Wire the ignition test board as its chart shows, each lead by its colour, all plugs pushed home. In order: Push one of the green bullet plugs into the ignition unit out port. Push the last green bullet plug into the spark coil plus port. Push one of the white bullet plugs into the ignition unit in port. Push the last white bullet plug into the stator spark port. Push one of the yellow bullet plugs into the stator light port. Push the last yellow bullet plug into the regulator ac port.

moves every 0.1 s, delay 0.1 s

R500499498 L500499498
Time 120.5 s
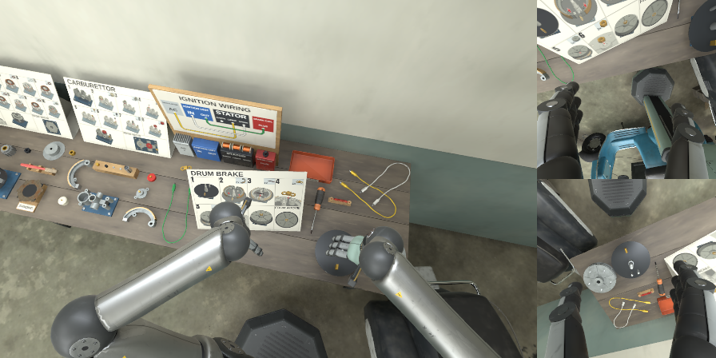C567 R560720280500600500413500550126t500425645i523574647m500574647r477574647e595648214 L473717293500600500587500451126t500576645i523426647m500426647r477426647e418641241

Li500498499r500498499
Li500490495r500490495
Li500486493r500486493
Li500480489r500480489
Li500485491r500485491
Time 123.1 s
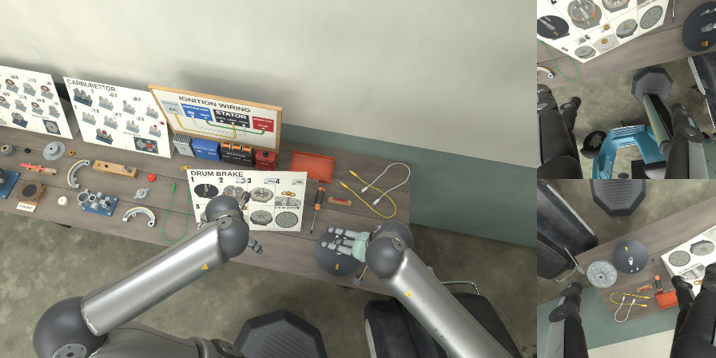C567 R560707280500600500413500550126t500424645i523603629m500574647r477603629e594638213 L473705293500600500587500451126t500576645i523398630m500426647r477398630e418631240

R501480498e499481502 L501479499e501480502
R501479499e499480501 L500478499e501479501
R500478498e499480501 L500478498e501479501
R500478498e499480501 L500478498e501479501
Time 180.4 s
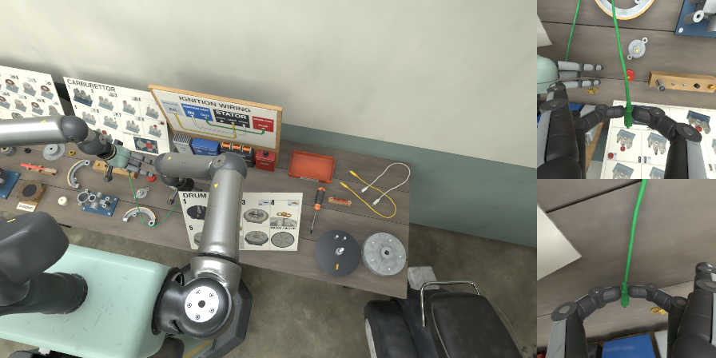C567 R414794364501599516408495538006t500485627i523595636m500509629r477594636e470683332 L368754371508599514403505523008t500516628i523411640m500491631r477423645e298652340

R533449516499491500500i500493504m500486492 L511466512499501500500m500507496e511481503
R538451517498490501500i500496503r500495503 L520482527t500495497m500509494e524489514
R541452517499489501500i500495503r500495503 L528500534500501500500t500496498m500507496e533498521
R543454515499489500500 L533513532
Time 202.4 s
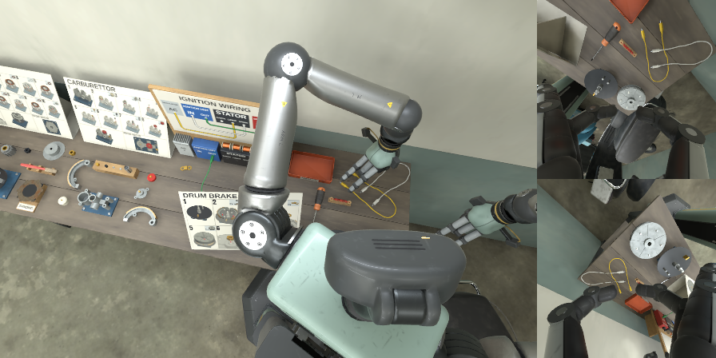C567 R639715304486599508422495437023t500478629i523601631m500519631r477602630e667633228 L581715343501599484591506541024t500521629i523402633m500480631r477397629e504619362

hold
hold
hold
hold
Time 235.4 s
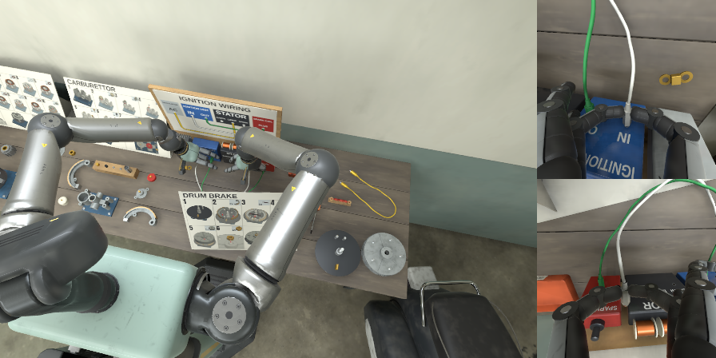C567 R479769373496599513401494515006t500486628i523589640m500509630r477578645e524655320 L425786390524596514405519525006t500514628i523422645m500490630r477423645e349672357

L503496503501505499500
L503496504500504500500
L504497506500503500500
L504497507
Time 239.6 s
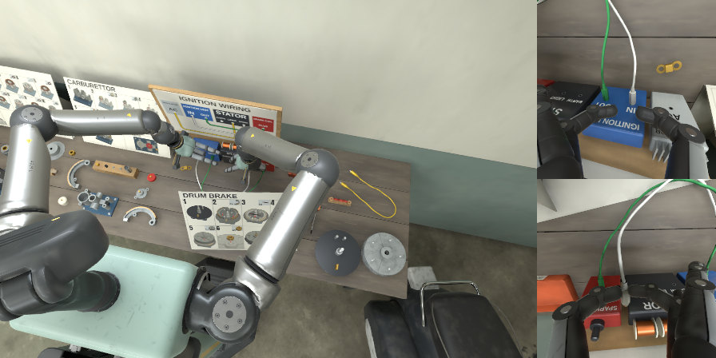C567 R479769373496599513401494515006t500486628i523589640m500509630r477578645e525655319 L424769389524596514406520529023t500521629i523397629m500481631r477397629e345663357

R495507500 L486437481498483505500e491464493
R491514501500501500500 L485438480498480506500e495462492
R489521502 L484439480498478506500e499463491
R490524501 L484442481497478506500e502464490
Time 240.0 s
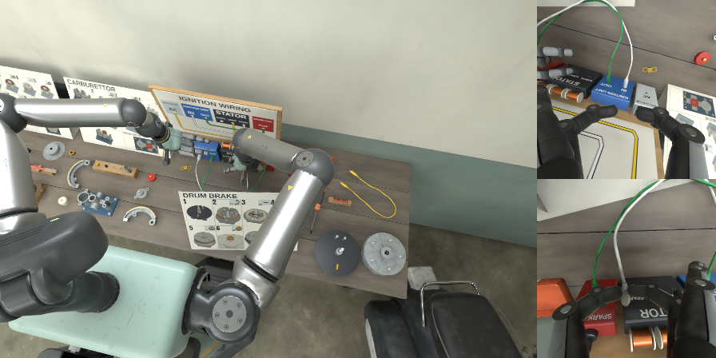C567 R476774374496599513401494516006t500486628i523589640m500509630r477578645e522658321 L417742382514597518401514504023t500521629i523397629m500481631r477397629e339647353

R493524501e494526505 L485444482496479506500e506456486
R496520500e498525502 L488452484497482505500e509454484
R499515499500500501500 L493465488498487504500e508466487
R499509498 L496480492498492502500e505483493
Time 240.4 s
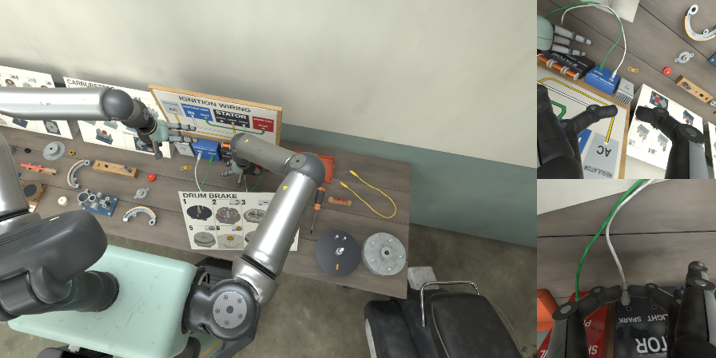C567 R473783375496599513401494516006t500486628i523589640m500509630r477578645e519667323 L410721375503598517403507475023t500521629i523397629m500481631r477397629e339629347

R499503499 L498492496
hold
hold
hold
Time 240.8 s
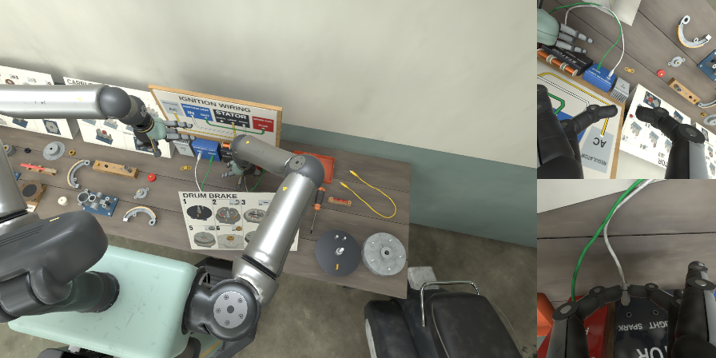C567 R473785375496599512401494516006t500486628i523589640m500509630r477578645e519669323 L409718374501599516405505471023t500521629i523397629m500481631r477397629e340624345

hold
hold
hold
R500499503501499500500t500511494m500484489r500499500
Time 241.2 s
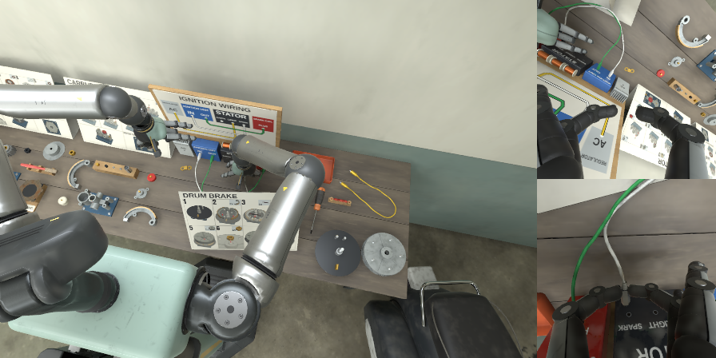C567 R473785375496599513401494516006t500486628i523589640m500509630r477578645e519669323 L410718374501599516405505471023t500521629i523397629m500481631r477397629e340624345

R500499506501498500500m500483489
R500499506t500512493m500482488
R500498505500498499500t500512494i500499500
R500498503
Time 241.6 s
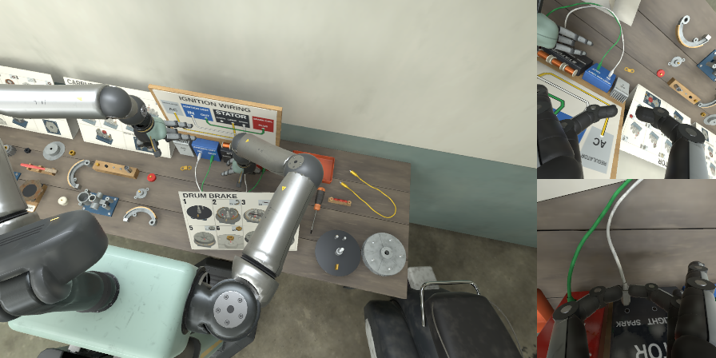C567 R473785377496599513401494514006t500486628i523589640m500509630r477577645e518669324 L410718374501599516405505471023t500521629i523397629m500481631r477397629e340624345

Ri500499501
Ri500495503m500481488
hold
Ri500498501
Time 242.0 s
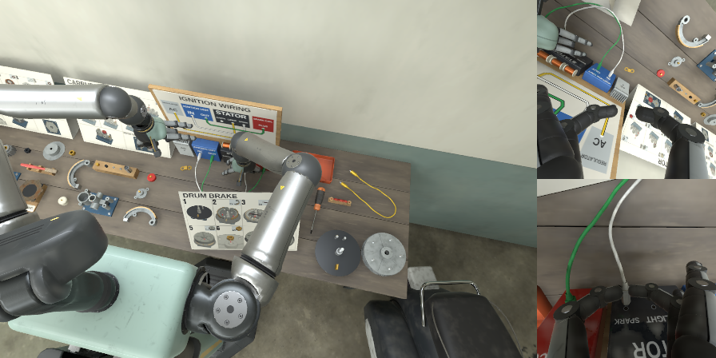C567 R473785378496599513401494513005t500486628i523586642m500510630r477577645e517669324 L409718374501599516405505471023t500521629i523397629m500481631r477397629e340624345

Ri500499500
hold
Ri500498501
Ri500496502
R500499501500502501500
R500499503499504501500
R500500504499504500500
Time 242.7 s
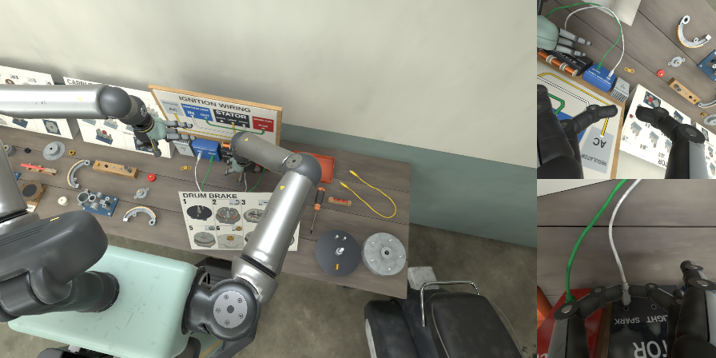C567 R473785378496599513401494514005t500486628i523581644m500510630r477577645e517669324 L409718374501599516405505471023t500521629i523397629m500481631r477397629e340624345

R500501503
R500502502
R500501502t500510494i500498500m500483490
R501499502t500509495m500485491 L500499499
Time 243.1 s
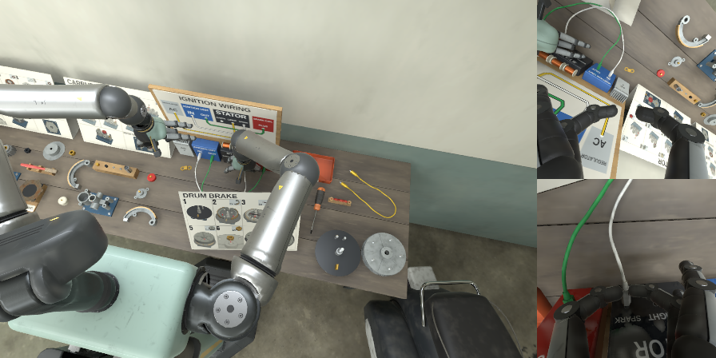C567 R474785380496599512402494517005t500486628i523580645m500510630r477577645e516670325 L409718374501599516405505471023t500521629i523397629m500481631r477397629e340624345

R501498503t500510494i500498500m500484490
R501497504t500511493m500482488
R501497504m500481487
hold
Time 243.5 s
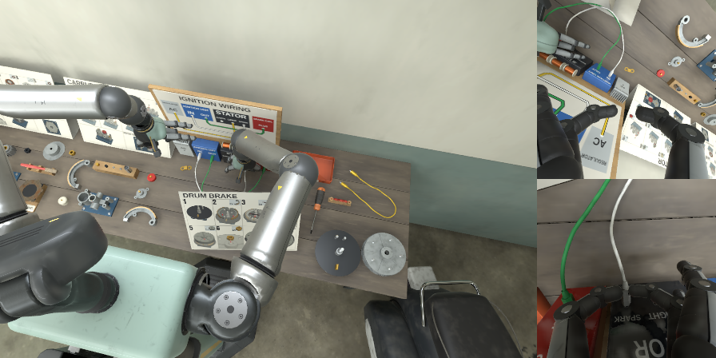C567 R474785381496599512402494517005t500486628i523577645m500510631r477577645e515670325 L409718374501599516405505471023t500521629i523397629m500481631r477397629e340624345

hold
hold
R500496503500496500500
R499495504500492500500
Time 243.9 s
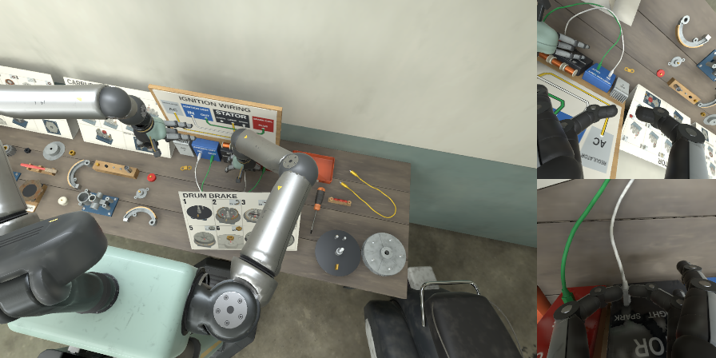C567 R474785381496599512402494517005t500486628i523577645m500510631r477577645e515670325 L409718374501599516405505471023t500521629i523397629m500481631r477397629e340624345

R499495506501492500500
R499497508501495500500
R499497509
R500497510
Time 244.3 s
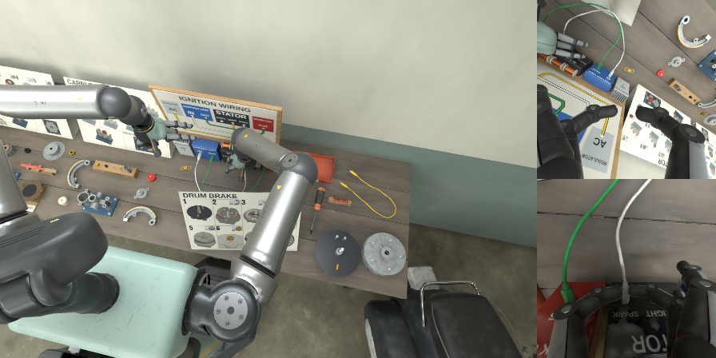C567 R474784381495599511400494508006t500486629i523577645m500509630r477577645e515669326 L410718374501599516404505471023t500521629i523397629m500481631r477397629e340624345

R500497510
R500497510
hold
hold
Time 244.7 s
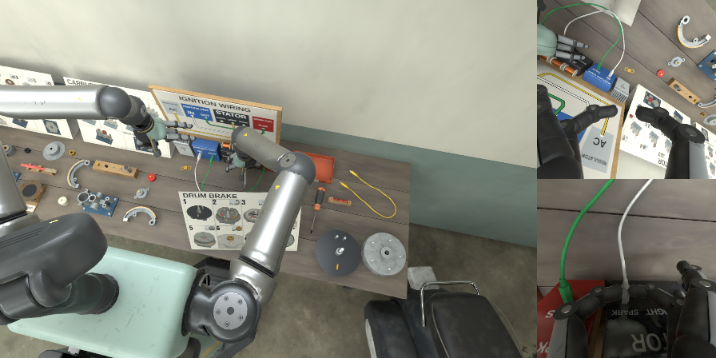C567 R474785383495599511400494508006t500486629i523577645m500509630r477577645e514670326 L409717374501599516405505471023t500521629i523397629m500481631r477397629e340624345

R499496506
R498496503
R498496500
R498496498
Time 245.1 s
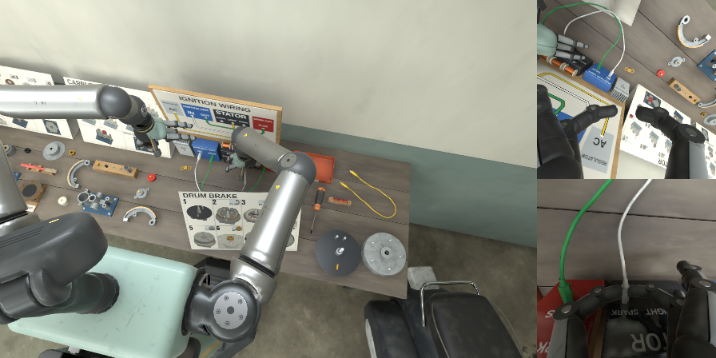C567 R474785383495599511400495508006t500486629i523577645m500509630r477577645e514670326 L410718374501599516405505471023t500521629i523397629m500481631r477397629e340624345

hold
hold
hold
R498497500t500506496m500490494
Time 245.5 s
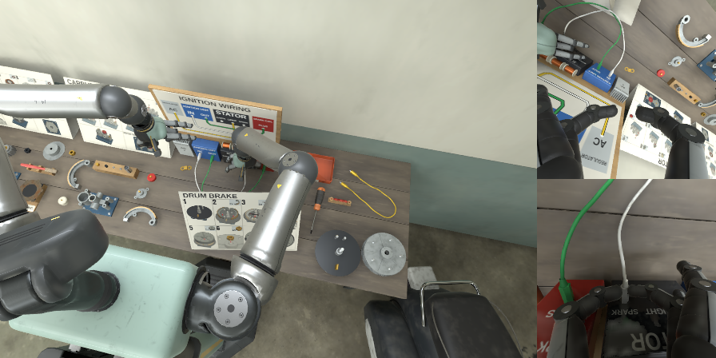C567 R474784382495599512400494508006t500485629i523577645m500509630r477577645e515669326 L410718374501599516405505471023t500521629i523397629m500481631r477397629e340624345

Rt500500499m500499500
R498497501t500499500m500501500
R499498501
R500499501t500500499m500501500
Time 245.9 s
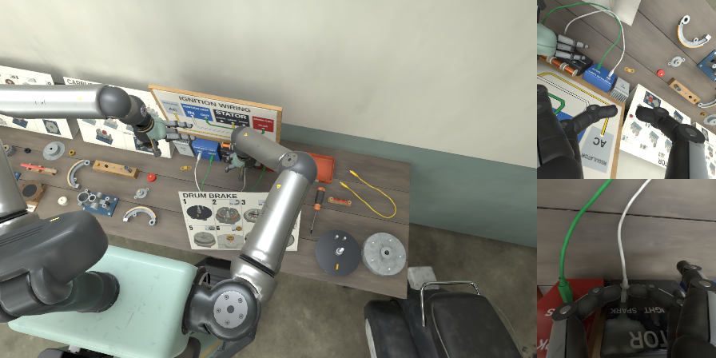C567 R473784383495599512400494507009t500484630i523577645m500510631r477577645e515669326 L409718374501599516405505471023t500521629i523397629m500481631r477397629e340624345

R500499501t500499500i500502499m500502500r500502499
Rt500495500i500505498m500506500r500504498
Rt500492501i500515493m500509500r500510495
Rt500493500i500515492r500520488
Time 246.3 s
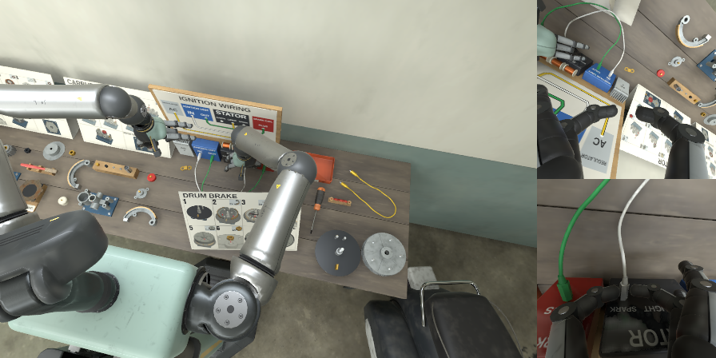C567 R473784383495599512400494507015t500481629i523580643m500514631r477579644e514669326 L409718374501599516405505471023t500521629i523397629m500481631r477397629e340624345

Rt500498499i500515490r500520488
R500498498t500501499i500511492r500517488
R500492496i500509493r500508494
R501484495r500502498
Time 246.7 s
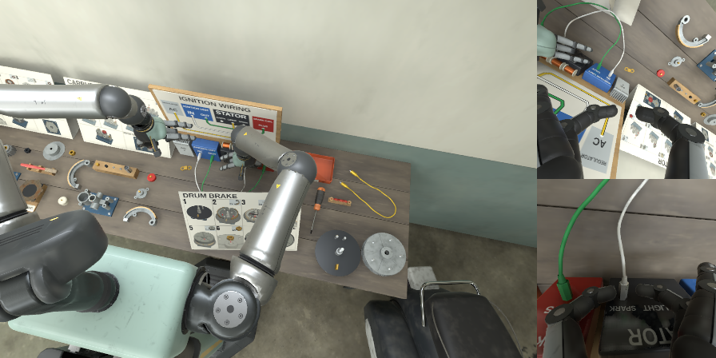C567 R473783383495599512400494507024t500478629i523599632m500519631r477602630e514669326 L409718374501599516405505471023t500521629i523397629m500481631r477397629e340624345

R501476493i500502498e506484497
R500469492e508478496
R500458489500499500500i500502498e510471493
R501447485i500503497 L501499497500499500500
